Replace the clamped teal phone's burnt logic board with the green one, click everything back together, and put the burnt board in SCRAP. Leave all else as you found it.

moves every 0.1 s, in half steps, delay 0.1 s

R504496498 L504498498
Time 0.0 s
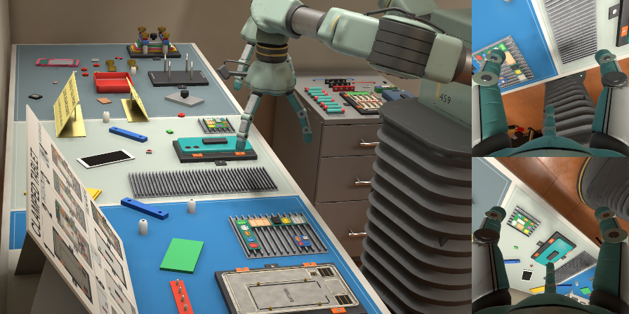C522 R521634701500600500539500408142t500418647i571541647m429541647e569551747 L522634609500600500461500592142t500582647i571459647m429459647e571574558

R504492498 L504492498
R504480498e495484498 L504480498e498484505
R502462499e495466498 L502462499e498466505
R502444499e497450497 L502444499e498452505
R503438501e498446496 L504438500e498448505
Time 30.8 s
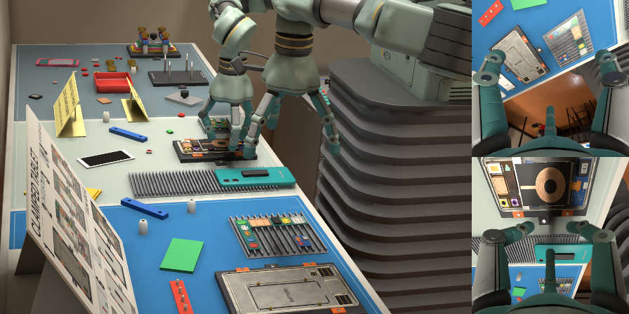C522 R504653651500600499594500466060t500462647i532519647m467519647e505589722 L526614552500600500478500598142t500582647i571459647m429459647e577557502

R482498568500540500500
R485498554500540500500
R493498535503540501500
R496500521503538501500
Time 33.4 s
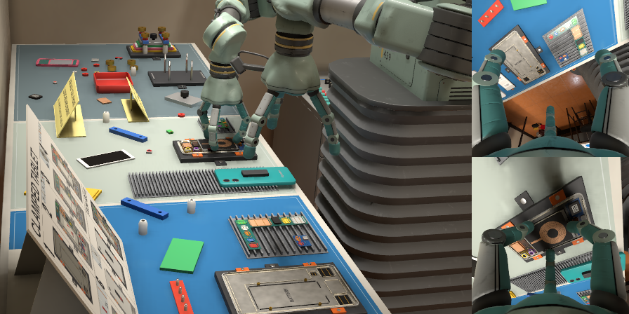C522 R500661666500600500570500428060t500462647i533519647m467519647e513595735 L526614552500600500478500598142t500582647i571459647m429459647e576557502

Rt500505500i496497500m504497500
Rt500505500i496497500m504497500
Rt500502500i498499500m502499500
R503500501t500505498i494497498m506496498
Rt500509497i489494496m511493496
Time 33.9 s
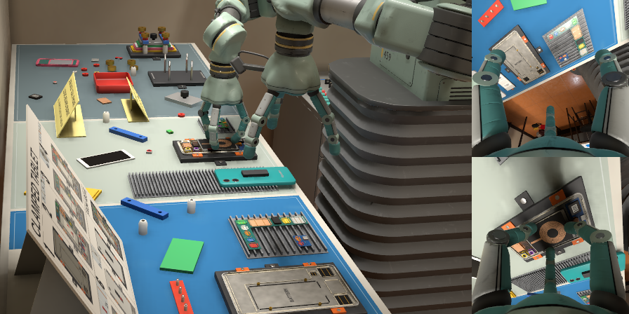C522 R500661666500600500570500428051t500467647i529517647m471517647e513595735 L526614552500600500478500598142t500582647i571459647m429459647e576557502

Rt500512496i485492494m515491494
hold
Ri486492495
hold
R503496501
R501492502
R501488502
R503484501
R502480499
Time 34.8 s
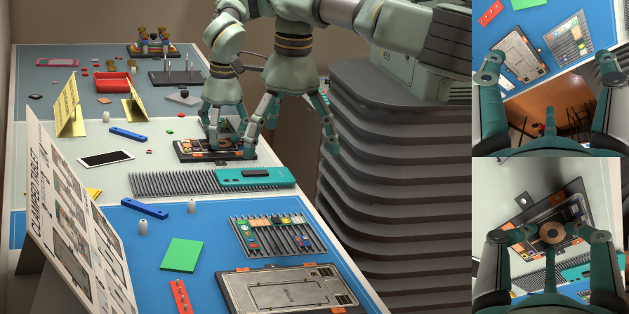C522 R500661666501600500570500428050t500468646i529517647m471517647e513595735 L526614552500600500478500598142t500582647i571459647m429459647e576557502

R502480499
R502478499
R501472502
R501476502
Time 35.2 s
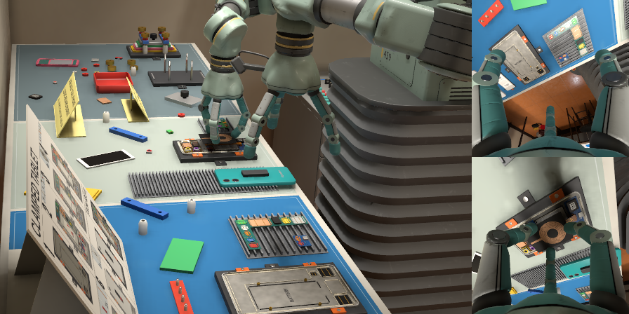C522 R500657666500600500570500428050t500468646i529516647m471517647e513593735 L526614552500600500478500598142t500582647i571459647m429459647e577557502

hold
hold
hold
R502496499
R498492494
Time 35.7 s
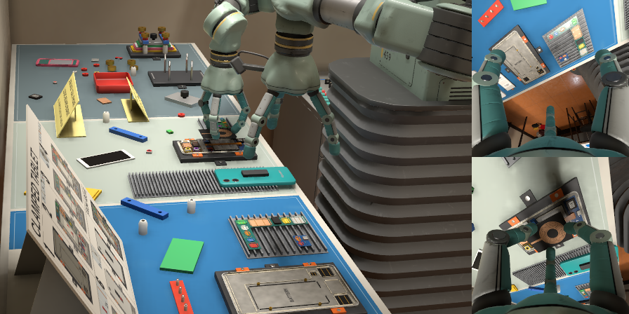C522 R500654666500600500570500428050t500468646i529516647m471517647e512591735 L526614552500600500478500598142t500582647i571459647m429459647e576557502

R490492485
R480492471e481490469
R463496452
R450496434
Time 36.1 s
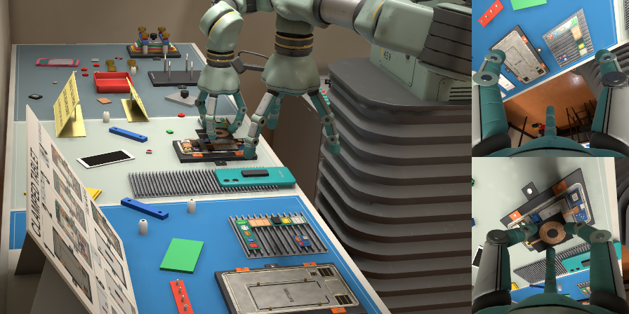C522 R497654663500600500570500428050t500468646i529516647m471517647e511591733 L526614552500600500478500598142t500582647i571459647m429459647e576557502

R436498418
R429496410
R426496407
R426496407
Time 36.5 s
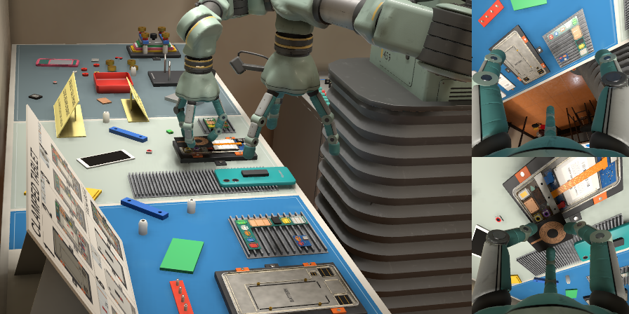C522 R485654648501600500570500428050t500468646i529516647m471517647e504590718 L526614552500600500478500598142t500582647i571459647m429459647e576557502

R428498408
R429498410499502503500
R435498419
R444500430
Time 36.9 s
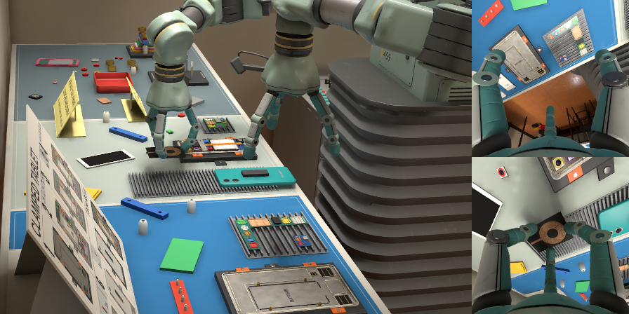C522 R471654631501600500569500428050t500468646i529516647m471517647e500589698 L526614551500600500478500598142t500582647i571459647m429459647e577557502

R460512449
R475524469
R488536486
R494538496
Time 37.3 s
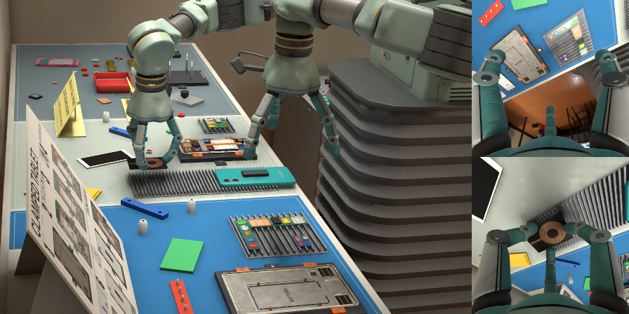C522 R464657622500600500569500428050t500468646i529516647m471517647e499590684 L526614551500600500478500598142t500582647i571459647m429459647e577557502

R501534502
R502524504m514491495
R503514503t500507498i490495497m510493497
Rt500500499i498499499m502498499
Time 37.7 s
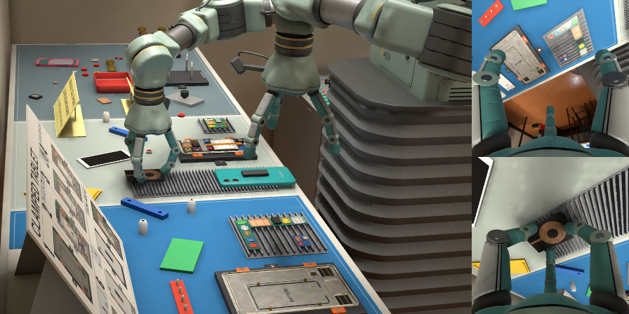C522 R463663622500600500569500428050t500468646i529516647m471517647e500594682 L526614551500600500478500598142t500582647i571459647m429459647e577557502

Rt500494500i504502500m496501500
Rt500493500i505503500m495502500
Ri506504500m495503500
Rm497502500
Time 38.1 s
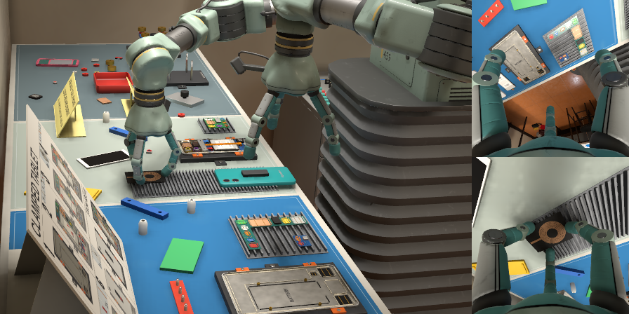C522 R463663622500600500569500428058t500462646i532518646m468518646e500595682 L526614551500600500478500598142t500582647i571459647m429459647e577557502

Rt500500501i501501500m499501500
hold
Rt500501500
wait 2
R501486502
R502474504500498500500t500504500i497498500m503498500
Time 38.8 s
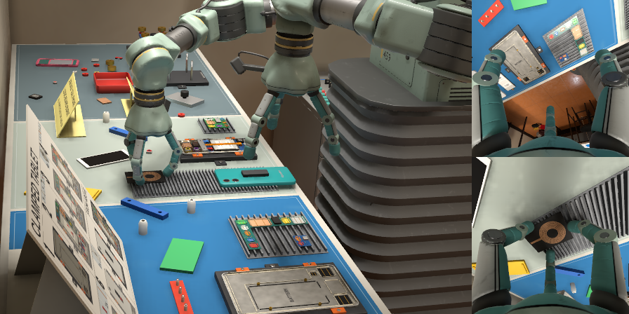C522 R463663622500600500569500428062t500462647i534520646m466520646e500595682 L526614551500600500478500598142t500582647i571459647m429459647e577557502

R503462507500492500500t500512500i490494500m510494500
R508458514500486500500t500512500i490494500m510494500
R512464530498482501500t500512500i490494500m510494500
R519474546497482499500t500512500i490494500m510494500
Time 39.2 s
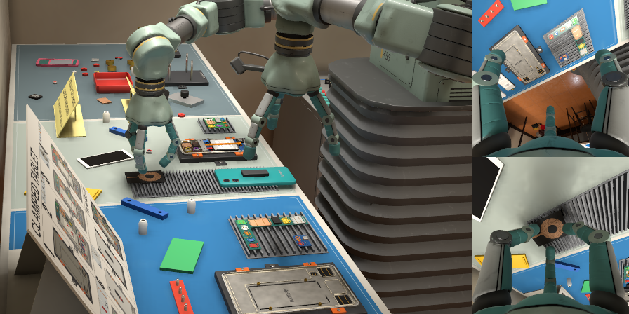C522 R464657623500600500573500432041t500473647i526515646m475515647e499591684 L526614551500600500478500598142t500582647i571459647m429459647e577557502

R525486567497480499500t500511500i490494500m510494500
R529492581497480499500t500505500i491495500m509495500
R533496592498480501500t500503500i495498500m505497500
R535498596500480500500t500503499i497499499m503498499
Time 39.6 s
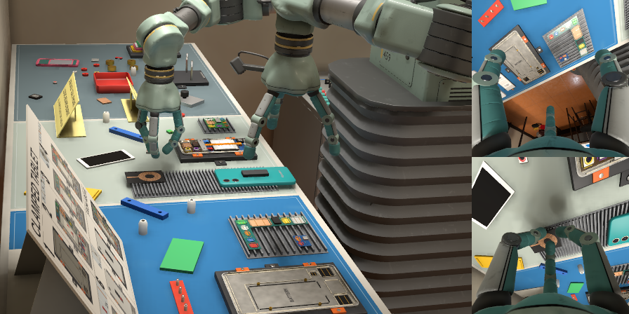C522 R468655635500600498581499441018t500484647i515508647m485509647e499589697 L526614551500600500478500598142t500582647i571459647m429459647e577557502

R536498595500480500500t500510496i491495495m509495495
R535498596499480498500t500503499i496497498m505497498
R536498593499480498500t500505498i492495496m509495496
R533498592499480498500t500495502i504502503m496502503
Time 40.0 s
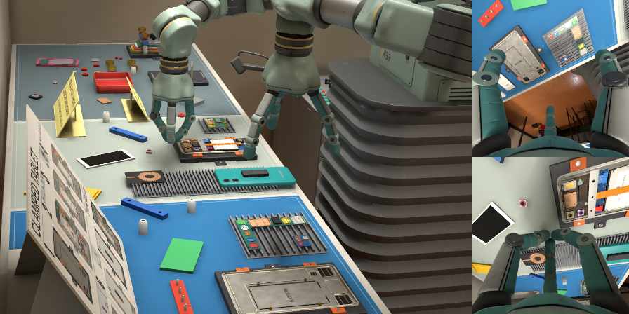C522 R474655652500600498588499452004t500490645i509505644m492505644e503588715 L526614551500600500478500598142t500582647i571459647m429459647e577557502

R530498580497480499500m495503503
R525498567498480501500
R519504546500480500500
R512512530500480500500
